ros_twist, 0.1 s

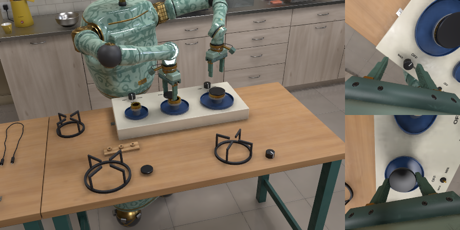R 401 -64 143, -1 -1 -100, -97 24 1, 63. L 441 241 151, 0 0 -100, -11 -99 0, 70. Base. Camera 1394 -1133 947, -57 62 -53, 75 66 -4

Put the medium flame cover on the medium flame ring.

right_twist: {linear: {x: -0.004, y: 0.013, z: -0.004}, angular: {x: 0.00, y: 0.00, z: 0.00}}
right_gripper: {position: 0.052}
left_twist: {linear: {x: 0.000, y: 0.000, z: 0.000}, angular: {x: 0.00, y: 0.00, z: 0.00}}
left_gripper: {position: 0.070}
cmd_vel: {linear: {x: 0.000, y: 0.000}, angular: {z: 0.00}}
